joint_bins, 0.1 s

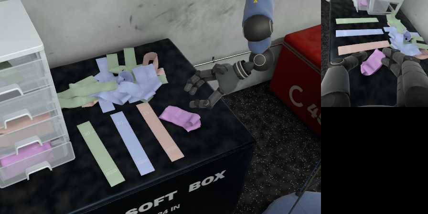R joints 95 38 -128 139 -31 -69 -142, 631 -83 147, 73 23 -64, 43 -89 18, 40, tips 0 -32 177, 15 31 178, -15 30 178. Torso joints 566. Camera 444 785 968, 24 -67 -71, -94 -34 0

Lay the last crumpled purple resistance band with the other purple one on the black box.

done
